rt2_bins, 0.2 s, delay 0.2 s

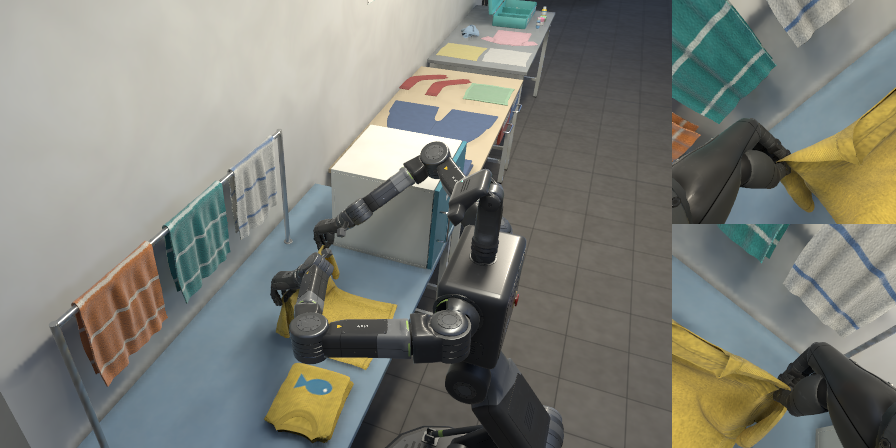R 573 -235 202, 14 1 -99, 99 3 14, 0, tips 15 40 124, 21 51 126, 4 48 126, -13 47 122, -28 49 109. L 572 38 201, 14 0 -99, -99 4 -14, 0, tips 12 -45 123, 22 -50 126, 2 -54 127, -13 -47 122, -28 -49 109. Base. Camera -150 1191 1439, 35 -74 -58, -91 -41 -2

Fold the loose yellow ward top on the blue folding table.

0 128 128 128 128 128 128 255 128 128 128 128 128 128 128 128 128 128 128 128 128 128 128 128 128 128 128 128 128 255 128 128 128 128 128 128 128 128 128 128 128 128 128 128 128 128 128 128
